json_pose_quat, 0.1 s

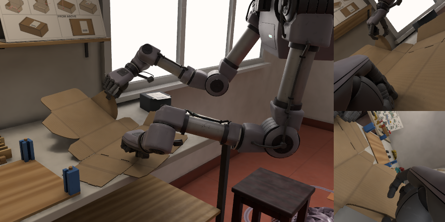R 638 -165 123, 51 7 -85, 29 92 25, 20, tips 15 21 109, 23 69 109, 5 44 74, -11 40 66, -27 38 59. L 479 98 12, 26 -37 -89, -53 72 -45, 0, tips 21 -44 81, 21 -50 125, 5 -43 75, -11 -40 66, -27 -38 59. Base. Camera 303 1026 472, 8 -95 -31, -100 -9 3
{"right": {"position": [0.638, -0.165, 0.123], "rotation": [0.256, 0.177, 0.947, 0.084], "gripper": 0.020, "thumb": [0.015, 0.021, 0.109], "index": [0.023, 0.069, 0.109], "middle": [0.005, 0.044, 0.074], "ring": [-0.011, 0.040, 0.066], "little": [-0.027, 0.038, 0.059]}, "left": {"position": [0.479, 0.098, 0.012], "rotation": [0.067, -0.303, 0.925, -0.220], "gripper": 0.000, "thumb": [0.021, -0.044, 0.081], "index": [0.021, -0.050, 0.125], "middle": [0.005, -0.043, 0.075], "ring": [-0.011, -0.040, 0.066], "little": [-0.027, -0.038, 0.059]}, "base": [0.000, 0.000, 0.000]}

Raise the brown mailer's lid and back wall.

{"right": {"position": [0.617, -0.171, 0.142], "rotation": [0.250, 0.178, 0.948, 0.085], "gripper": 0.029, "thumb": [0.015, 0.013, 0.108], "index": [0.024, 0.073, 0.109], "ring": [-0.012, 0.041, 0.066]}, "left": {"position": [0.475, 0.096, -0.004], "rotation": [0.064, -0.303, 0.927, -0.210], "thumb": [0.022, -0.044, 0.081], "index": [0.021, -0.053, 0.126], "little": [-0.027, -0.038, 0.060]}}
